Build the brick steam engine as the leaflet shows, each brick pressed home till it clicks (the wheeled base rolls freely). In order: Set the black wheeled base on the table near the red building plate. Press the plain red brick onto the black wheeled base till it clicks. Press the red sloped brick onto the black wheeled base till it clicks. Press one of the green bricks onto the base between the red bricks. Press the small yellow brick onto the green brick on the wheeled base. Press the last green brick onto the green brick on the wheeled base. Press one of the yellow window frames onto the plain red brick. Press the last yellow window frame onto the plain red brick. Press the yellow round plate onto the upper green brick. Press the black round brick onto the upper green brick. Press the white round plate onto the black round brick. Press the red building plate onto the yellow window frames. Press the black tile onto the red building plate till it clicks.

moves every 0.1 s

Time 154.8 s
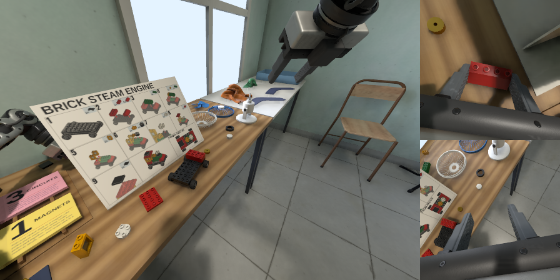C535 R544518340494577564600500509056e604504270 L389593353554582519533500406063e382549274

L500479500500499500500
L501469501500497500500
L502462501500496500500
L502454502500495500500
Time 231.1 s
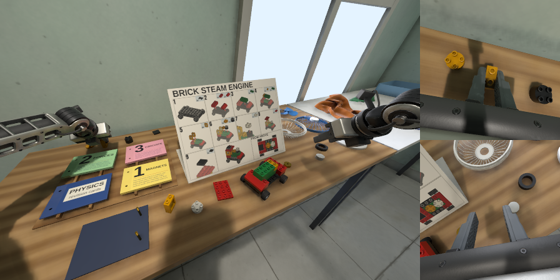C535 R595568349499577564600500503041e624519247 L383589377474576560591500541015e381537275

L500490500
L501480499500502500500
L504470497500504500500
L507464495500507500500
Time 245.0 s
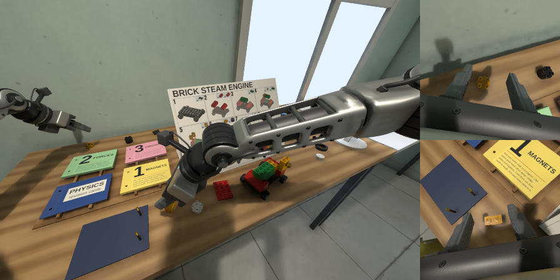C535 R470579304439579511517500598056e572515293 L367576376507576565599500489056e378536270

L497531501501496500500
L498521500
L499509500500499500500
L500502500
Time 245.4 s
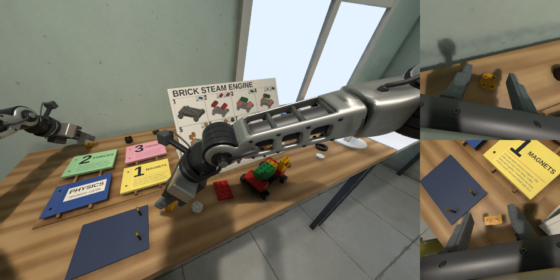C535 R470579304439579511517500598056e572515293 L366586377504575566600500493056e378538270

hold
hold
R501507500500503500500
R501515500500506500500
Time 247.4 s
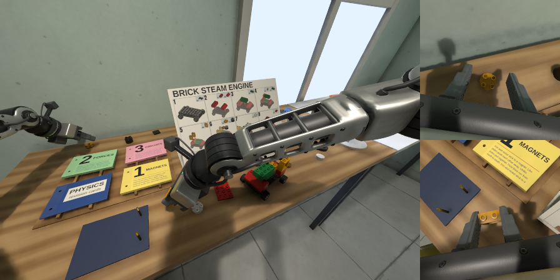C535 R473582306440579517527500596031e573515293 L366586376504575566600500493056e378538270

R530476514500510500500
R538478518500511500500
R543483520500511500500e536489480
R546486522500511499500
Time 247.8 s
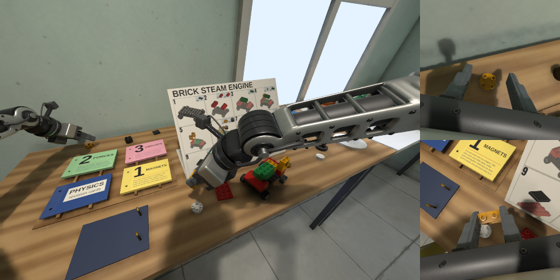C535 R490573314444578526542500591031e587509286 L366586376504575566600500493056e378538270

R546488522500511499500
R547490521500511500500
R547491521500511500500
R547492522500511500500e527501476
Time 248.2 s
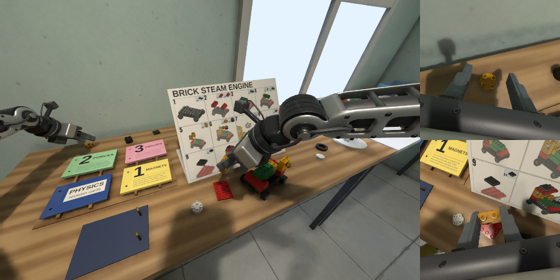C535 R511568323449578535557500582031e602510276 L366586376504575566600500493056e378538270

R547493523500511500500
R547493522500511500500
R548495522500512499500
R548497522500512499500
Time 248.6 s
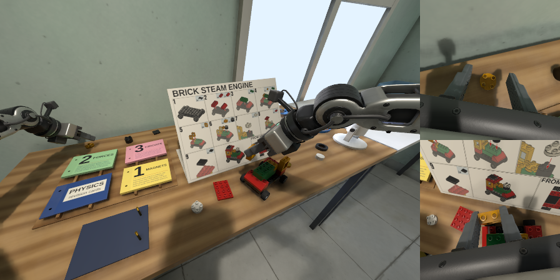C535 R532566333456579543570500571031e611512266 L366586376504575566600500493056e378538270

R547499521500511500500
R543502519500510500500e511506486
R533510515500508500500e507504491
R520516510500506500500e504506497 L500500500
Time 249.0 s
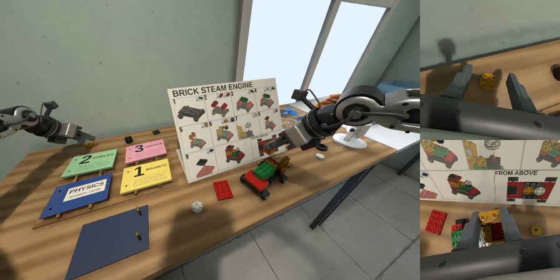C535 R548568340462579549579501561031e617515260 L366586376504575566600500493056e378538270

R510519505
R503517501
R500510500
hold
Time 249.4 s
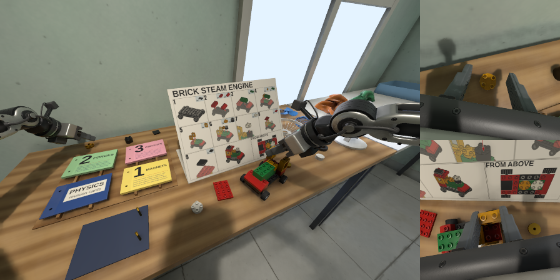C535 R550574341463579549580500560031e617518261 L366586376504575566600500493056e378538270

hold
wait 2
R497500499 L501510499
R495501498 L502519499
R496502498 L502521499
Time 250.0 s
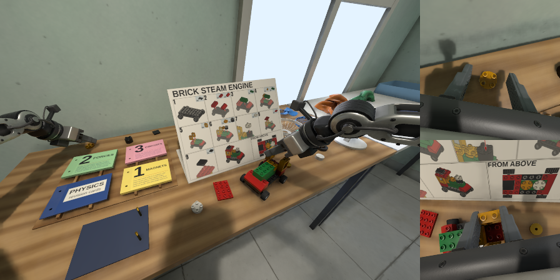C535 R548574340463579549580500560031e617518261 L367590376504575565600500493056e378539270

R499502499 L501515500
R500502500 L500508500
R500502500
R500503500
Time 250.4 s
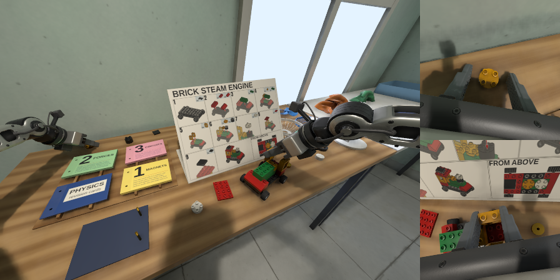C535 R548575340463579549580500560031e617518261 L367594376504575566600500493056e378540270

R499504500
R499506500499500499500
R499509500
R500509501
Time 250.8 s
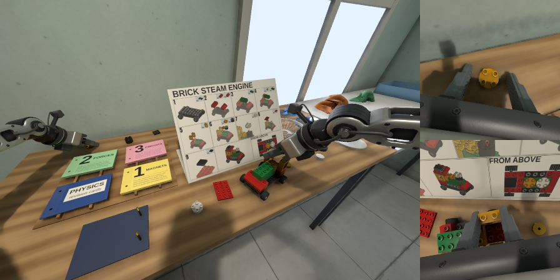C535 R548577340463579549580500560031e616518262 L367594376504575566600500493056e378540270

hold
R500504500
R500501500500501500500
R500500500
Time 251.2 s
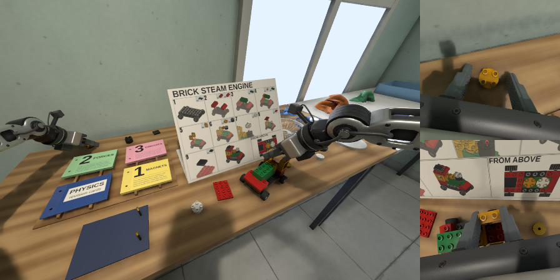C535 R548577340463579550580500560031e617518262 L367594376504575566600500493056e378540270

R500500501500500500500
hold
hold
R500500500500500500510 L499501500499500500500
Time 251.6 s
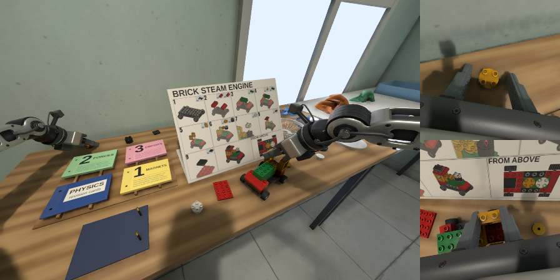C535 R548577340463579550580500560031e617518262 L367594376504575566600500493056e378540270

R500498500 L500500500
R500492500 L500499500499500500500
R500483500 L500499500499500500464
R501475501
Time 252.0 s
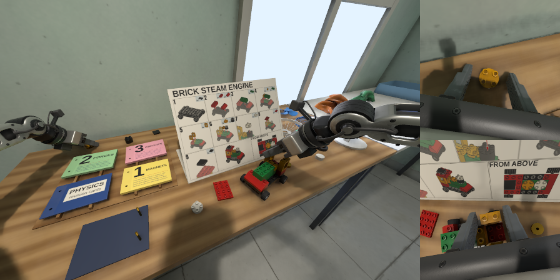C535 R548573340463579550580500560041e617517261 L367593376504576565600500493045e378540270

R505470504500501500500e500490495 L500500500
R516473512501502501500e500492495
R527478521501502501500 L500498500
R532485524501503501500 L500490500
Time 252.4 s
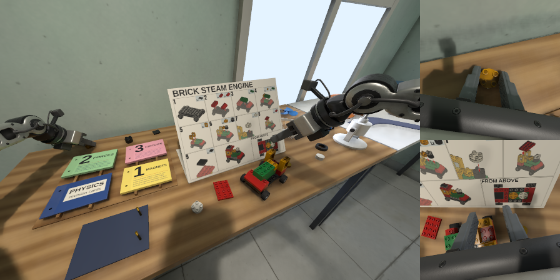C535 R555561345463578551581500558041e617514259 L367593376504576564600500493031e378540271

R530491522501503501500 L501479500500501500500
R525494519 L502468499500503500500
R520496515501502500500 L504462498500504500500
R511498508 L508455496500505500500
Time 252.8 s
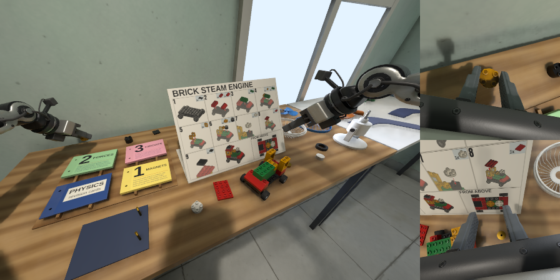C535 R566558353464577553583500555041e617516259 L368580376507576564599500490031e377537269

L513451494500505500500
L519450491500506500500
L523452489500506500500
L528455487500506500500
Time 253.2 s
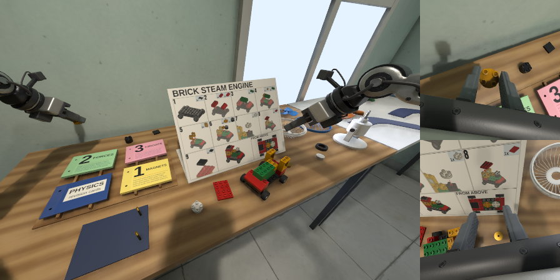C535 R567558354465577554584500555041e617516259 L376559372512576564598500481031e376533267

L533459485500506500500
L537463484500506499500
L541467483500506499500e499492495
L544471482500506500500e499491496
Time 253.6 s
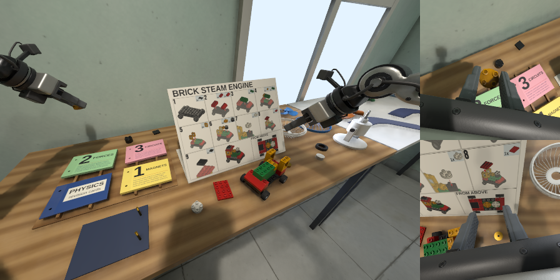C535 R567558354465577554584500555041e617516259 L391543365518576563596500473031e375529264

L546474482500506500500
L547478482500506500500
L549481482499506499500
L551484482499506499500
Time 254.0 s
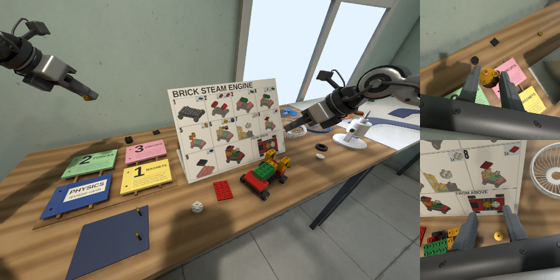C535 R567558354465577554584500555041e617516259 L412533357523576561594500465031e376527265

L552486482500506500500
L552488483500506500500
L552490483500506500500
L553493484500506500500e510489515
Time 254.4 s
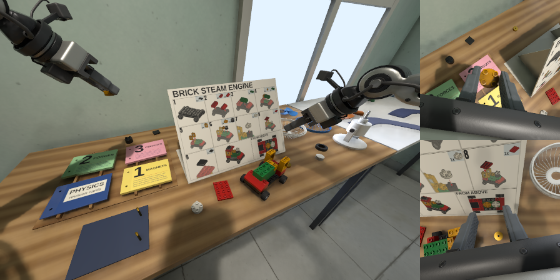C535 R567558354465577554584500555041e617516259 L434527349528576559590500457031e379524271

L553495485500506500500
L553496485500506499500
L554498485500506499500
L554500486500506500500
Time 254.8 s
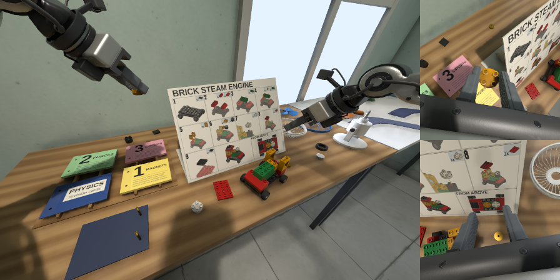C535 R567558354465577554584500555041e617516259 L458525342533576556586500449031e385519279

L554502487500506500500
L554504487500506500500
L554505488500506499500e529487523
L555507489500506499500
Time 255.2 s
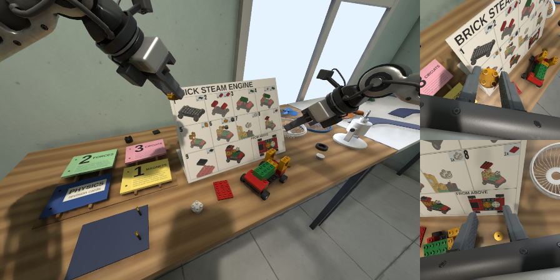C535 R567558354465577554584500555041e617516259 L481527337538576553581500442031e397514290

L554509489500506500500
L553512490500506500500
L553513491500505500500
L552516492500505499500
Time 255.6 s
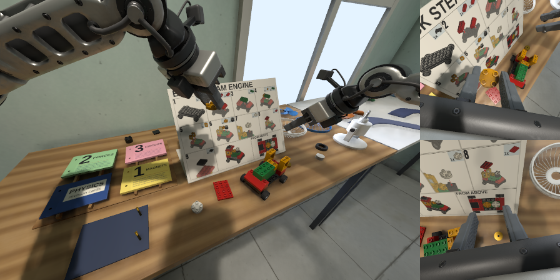C535 R567558354465577554584500555041e617516259 L505532332542576550576500435031e413511300

L552519492500506499500e540500516
L549523494500506500500e537501513
L548526494500506500500
L545532495500506499500
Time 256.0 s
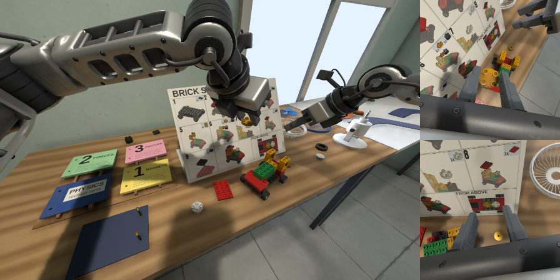C535 R567558354465577554584500555041e617516259 L527542329546576546571500429031e430512306

L540537497501506499500
L533541498501506500500
L526544498500505500500
L517541499500505499500
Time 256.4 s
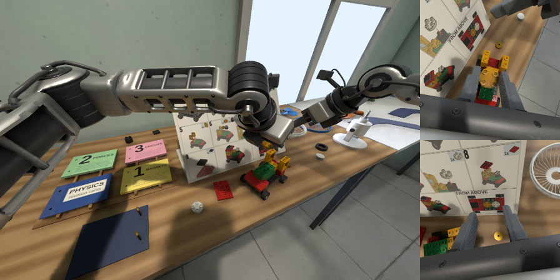C535 R567558354465577554584500555041e617516259 L542559328550576542564500423031e442521310

L510536500500504499500
L505529500500503500500
L502522499
L500512499500501500500
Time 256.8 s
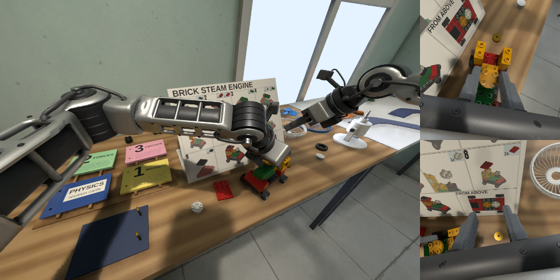C535 R567558354465577554584500555041e617516259 L545572328552576540561500421031e444529311

hold
hold
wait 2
L499501499
L499503499
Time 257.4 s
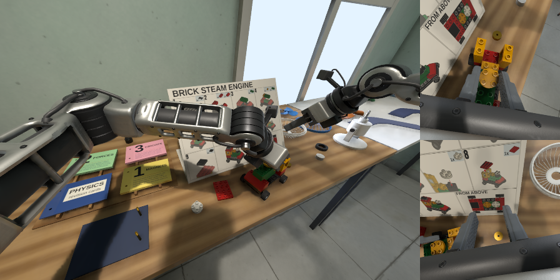C535 R567558354465577554584500555041e617516259 L544573327552576539560500420031e444529311

L500505500
L500505500
L500506500
L500509500499500501500
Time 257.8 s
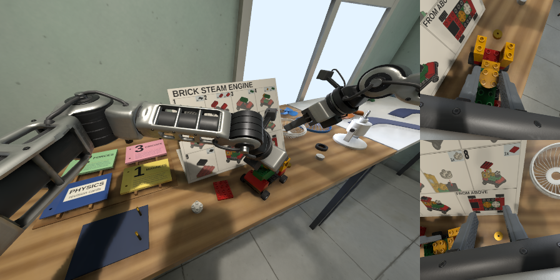C535 R567558354465577554584500555041e617516259 L545575328553575540560500420031e444531311

L500515500498500503500e505501500
L500514500
hold
L498507499499500501500
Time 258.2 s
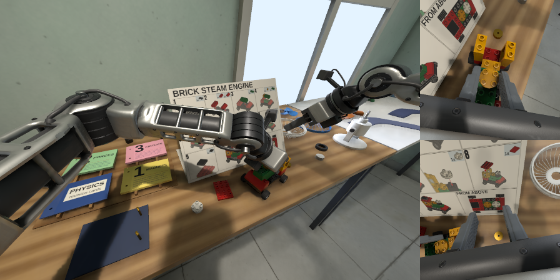C535 R567558354465577554584500555041e618516260 L545576328552576540560500420031e444530311

L498502499499500500500
L500500500
L500500500
L500500500500500500500
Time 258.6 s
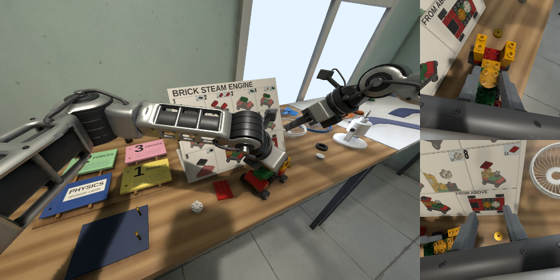C535 R567558354465577554584500555041e617516259 L544576327552576539560500420031e444530311

hold
hold
hold
hold
L500500500500500500510
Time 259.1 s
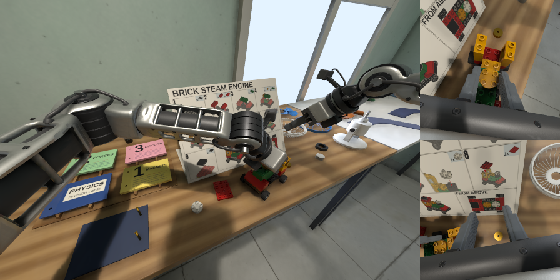C535 R567558354465577554584500555041e617516259 L544576328552576539560500420031e444530311

hold
hold
hold
L500499500
L500492500
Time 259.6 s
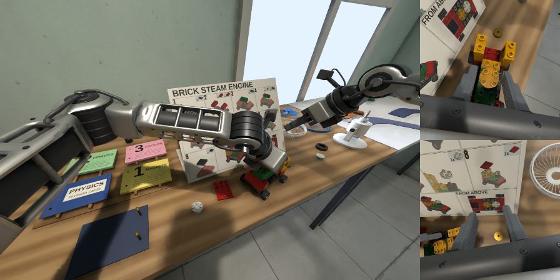C535 R567558354465577554584500555041e617516259 L544575327552576539560500420041e444530311

L499482500
L494474499500497500500
L486469499500493500515
L473469499500490500500
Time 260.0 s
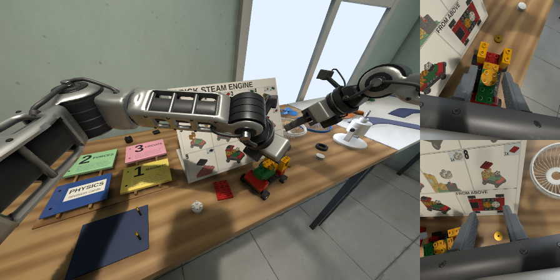C535 R567558354465577554584500555041e617516259 L541565327550576542564500423051e442524310

L461471499500489500500
L454475500500488500500e465482492
L451480502500488500500
L449483504500488500500
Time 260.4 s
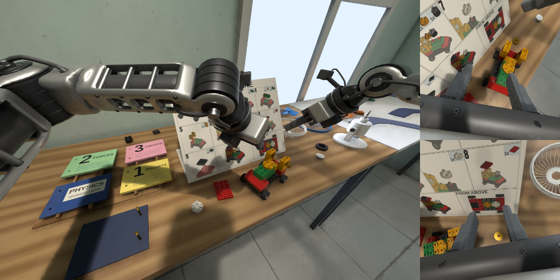C535 R567558354465577554584500555041e617516259 L523554327543575550576500435056e428517307

L448486506500488500500
L448487508500488501500
L448489509499487501500
L448491511499487500500e463498480
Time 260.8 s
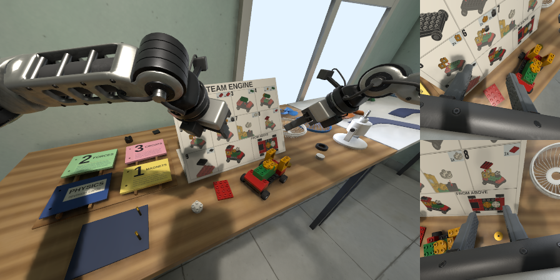C535 R567558354465577554584500555041e617516259 L500548330532576557587500451056e411516300

L448492513500488500500e462499477
L448493515500488501500
L448495516500488501500
L449496519500488500500
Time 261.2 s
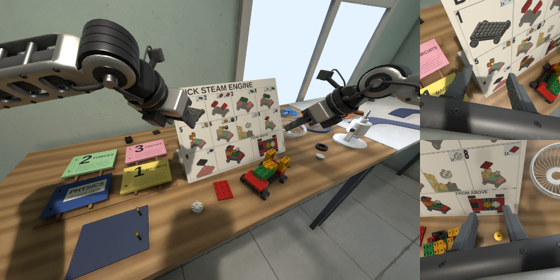C535 R567558354465577554584500555041e617516259 L478545337522576562594500467056e396517290

L449497520500488500500
L451498522500488500500
L451499523500488500500
L452501525500488501500e487505485
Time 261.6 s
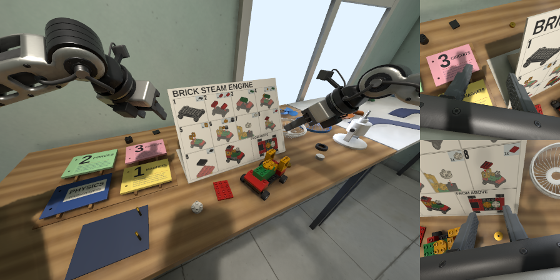C535 R567558354465577554584500555041e617516259 L456544346511576565599499484056e386522282

L453503526500488501500e490505488
L454505528500488500500e493505491
L455508529500488500500e495505494
L457510530501487500500
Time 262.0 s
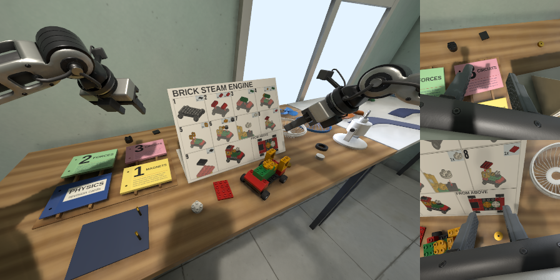C535 R567558354465577554584500555041e617516259 L436546358499576565600500502056e383524277

L459513531501488500500
L461517531500488500500
L463521531500488501500
L467526531500488501500
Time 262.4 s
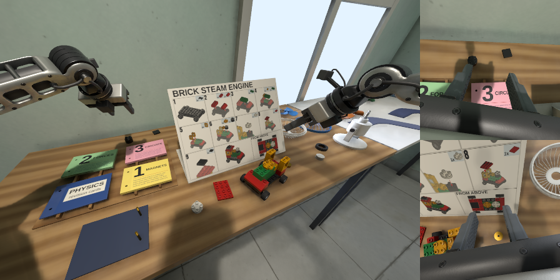C535 R567558354465577554584500555041e617516259 L418554372487576564598500521056e384526279

L471532529501488500500
L476537526501488500500
L481540521500488500500e511509514
L488540515500490500500e511507513
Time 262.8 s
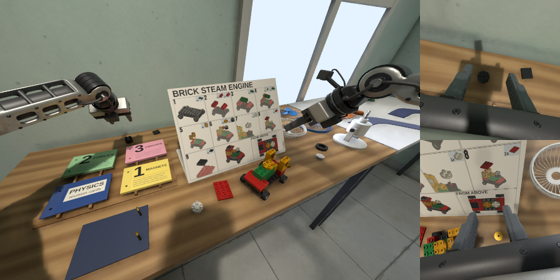C535 R567558354465577554584500555041e617516259 L407569383475576560592500538056e388531285

L493537510501491500500e509509510
L497531505501493500500
L499523501500495500500
L500513500500497500500
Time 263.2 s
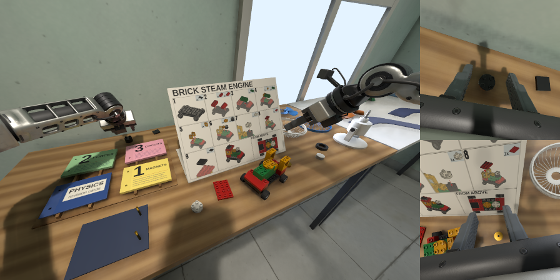C535 R567557354465577554584500555041e617516259 L405582385469576557588500548056e391534289

hold
hold
hold
hold
L501506499
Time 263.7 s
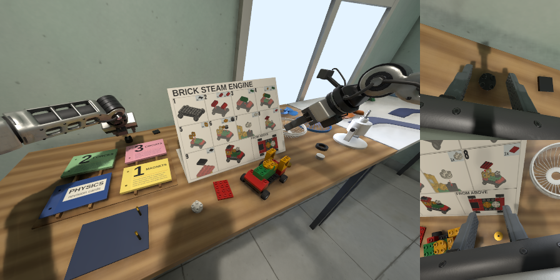C535 R567558354465577554584500555041e617516259 L405584386468576557587500549056e392534289

L501513499
L501517499
L501516500
L500513500
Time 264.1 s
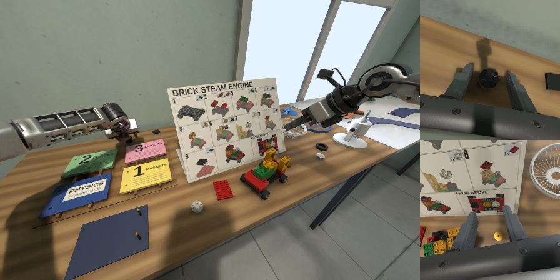C535 R567558354465577554584500555041e617516259 L405591385468576557587500549056e392537289

L500509500
L500505500
hold
hold
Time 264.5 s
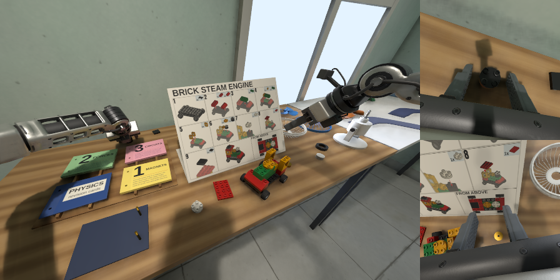C535 R567558354465577554584500555041e617516259 L405592385468576557587500549056e392538290

L500500500500500500464
hold
hold
hold
L500498500
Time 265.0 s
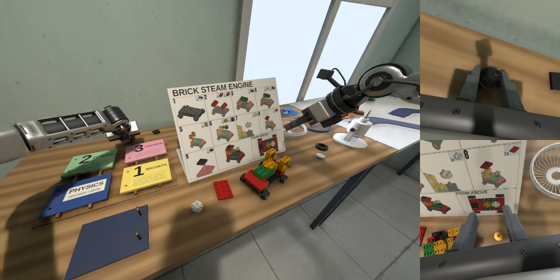C535 R567558354465577554584500555041e617516259 L405592385468576557587500549030e392538290

L501490499500501500500
L502480498500503500500
L505472495500506500500
L509466489500508500500
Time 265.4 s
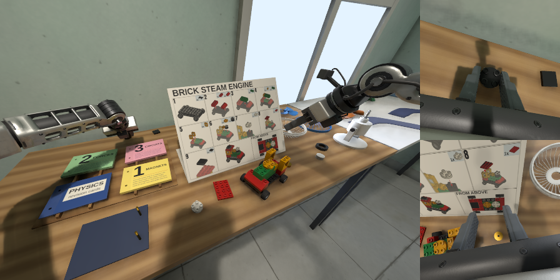C535 R567558354465577554584500555041e617516259 L406585384471576559590500544030e390535288

L517464480500511500500
L524466472500513500500
L530471467500514500500
L534476464499514500500e489491484
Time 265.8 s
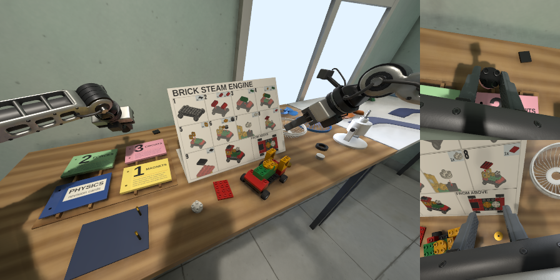C535 R567558354465577554584500555041e617516259 L416570373482575563596500527030e384531279

L538481464499514500500e491492486
L540484464500514500500e494495490
L541488464500514500500e496498493
L543489465499514499500e500494498
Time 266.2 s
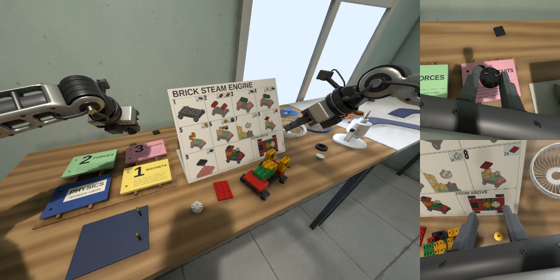C535 R567558354465577554584500555041e617516259 L433563357495575566600500507030e380529275

L545491467499513499500
L547493468500514500500
L548494470500514500500
L549495471499514500500
